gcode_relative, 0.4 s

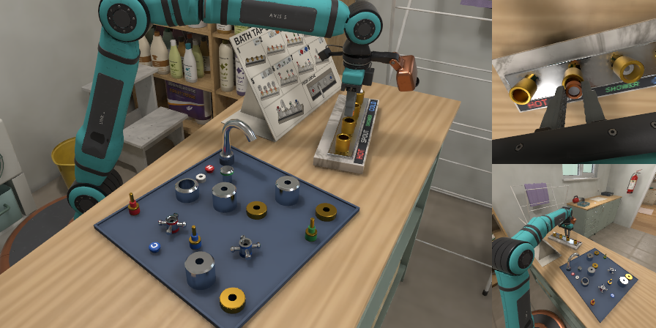R 813 -50 104, 0 0 -100, 32 95 0, 22. Base. Camera 567 -1078 652, -2 82 -58, 100 2 -1

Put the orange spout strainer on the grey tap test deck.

G91 G1 X2.4 Y-2.4 Z-15.3 A0.0 B0.0 C0.0 S0.2
